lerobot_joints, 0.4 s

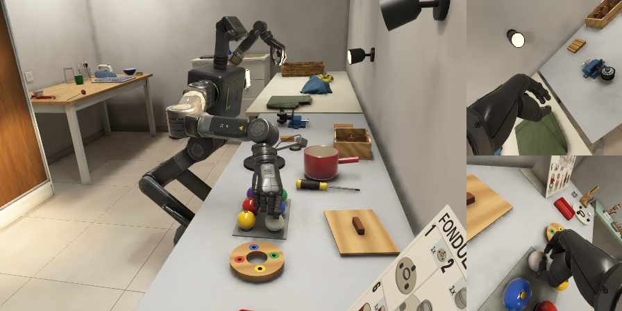R joints 93 74 -81 64 55 -71 62, 521 -695 833, 0 0 -100, 40 -92 0, 8, tips 17 30 107, 18 63 108, 6 43 74, -10 40 66, -21 39 59. L joints 102 127 -40 111 117 -101 -5, 175 519 1082, 0 0 -100, -100 0 0, 8, tips 15 -35 124, 24 -58 126, 6 -58 125, -10 -40 66, -21 -39 60. Torso joints 170. Base. Camera 766 -1478 1316, -39 85 -35, 92 39 -5
{"right_j1.pos": 92.8, "right_j2.pos": 73.9, "right_j3.pos": -81.3, "right_j4.pos": 63.9, "right_j5.pos": 55.5, "right_j6.pos": -70.8, "right_j7.pos": 62.1, "right_grip.pos": 8, "right_thumb_x.pos": 17.4, "right_thumb_y.pos": 30.5, "right_thumb_z.pos": 106.5, "right_index_x.pos": 17.7, "right_index_y.pos": 63.3, "right_index_z.pos": 108.0, "right_middle_x.pos": 6.4, "right_middle_y.pos": 43.4, "right_middle_z.pos": 74.3, "right_ring_x.pos": -9.6, "right_ring_y.pos": 40.0, "right_ring_z.pos": 66.3, "right_little_x.pos": -21.2, "right_little_y.pos": 39.1, "right_little_z.pos": 59.4, "left_j1.pos": 102.5, "left_j2.pos": 126.9, "left_j3.pos": -40.2, "left_j4.pos": 110.6, "left_j5.pos": 116.6, "left_j6.pos": -100.5, "left_j7.pos": -4.8, "left_grip.pos": 8, "left_thumb_x.pos": 14.6, "left_thumb_y.pos": -35.1, "left_thumb_z.pos": 124.3, "left_index_x.pos": 23.8, "left_index_y.pos": -58.2, "left_index_z.pos": 125.8, "left_middle_x.pos": 6.3, "left_middle_y.pos": -57.8, "left_middle_z.pos": 125.4, "left_ring_x.pos": -9.8, "left_ring_y.pos": -40.4, "left_ring_z.pos": 65.8, "left_little_x.pos": -21.0, "left_little_y.pos": -39.1, "left_little_z.pos": 59.8, "t1.pos": 169.7, "forward.pos": 0.0, "left.pos": 0.0, "turn_left.pos": 0.0}

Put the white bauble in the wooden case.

{"right_j1.pos": 92.9, "right_j2.pos": 74.0, "right_j3.pos": -81.2, "right_j4.pos": 63.9, "right_j5.pos": 55.5, "right_j6.pos": -70.8, "right_j7.pos": 62.0, "right_grip.pos": 0, "right_thumb_x.pos": 17.3, "right_thumb_y.pos": 34.5, "right_thumb_z.pos": 106.5, "right_index_x.pos": 18.2, "right_index_y.pos": 54.7, "right_index_z.pos": 108.0, "right_middle_x.pos": 5.8, "right_middle_y.pos": 43.5, "right_middle_z.pos": 74.4, "right_ring_x.pos": -9.7, "right_ring_y.pos": 40.0, "right_ring_z.pos": 66.5, "right_little_x.pos": -20.7, "right_little_y.pos": 38.6, "right_little_z.pos": 59.5, "left_j1.pos": 102.5, "left_j2.pos": 126.9, "left_j3.pos": -40.2, "left_j4.pos": 110.6, "left_j5.pos": 116.6, "left_j6.pos": -100.5, "left_j7.pos": -4.8, "left_grip.pos": 8, "left_thumb_x.pos": 14.8, "left_thumb_y.pos": -34.9, "left_thumb_z.pos": 124.3, "left_index_x.pos": 23.8, "left_index_y.pos": -58.3, "left_index_z.pos": 125.8, "left_middle_x.pos": 6.4, "left_middle_y.pos": -57.8, "left_middle_z.pos": 125.5, "left_ring_x.pos": -9.9, "left_ring_y.pos": -40.4, "left_ring_z.pos": 65.8, "left_little_x.pos": -20.7, "left_little_y.pos": -39.2, "left_little_z.pos": 60.0, "t1.pos": 169.7, "forward.pos": 0.0, "left.pos": 0.0, "turn_left.pos": 0.0}
